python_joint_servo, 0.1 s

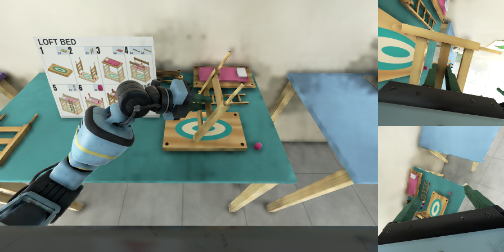R joints 139 68 -61 120 -86 115 109, 424 -365 409, 46 -12 -88, -78 -53 -34, 110. L joints 68 17 -39 109 -120 59 68, 535 -49 177, 33 -86 -39, 2 -41 91, 21. Torso joints 371. Base. Head 0 53. Camera 201 0 505, 60 0 -80, 0 -100 0
right.servo_j([2.430, 1.195, -1.068, 2.103, -1.497, 2.010, 1.902])
right.gripper.move(0.110)
left.servo_j([1.193, 0.302, -0.688, 1.899, -2.094, 1.024, 1.189])
left.gripper.move(0.021)
torso.move(0.371)
base.move(0.000, 0.000, 0.000)
head.move(0.001, 0.924)

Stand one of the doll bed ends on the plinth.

left.servo_j([1.155, 0.174, -0.702, 1.789, -2.093, 0.870, 1.117])
left.gripper.move(0.000)
head.move(0.003, 0.924)
